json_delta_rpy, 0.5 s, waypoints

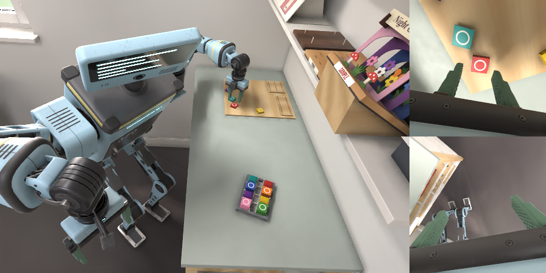R 466 -372 271, 0 0 -100, 0 -100 0, 110. L 237 551 61, 1 0 -100, 100 5 1, 50. Base. Camera 782 -451 856, -42 58 -70, 78 63 5

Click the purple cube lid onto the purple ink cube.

{"right": {"position": {"x": 0.1, "y": 0.2, "z": -0.2}, "rotation": {"roll": -0.1, "pitch": 0.0, "yaw": 0.0}}, "left": {"position": {"x": -98.2, "y": 100.4, "z": -18.9}, "rotation": {"roll": 0.2, "pitch": 0.1, "yaw": -2.9}}}
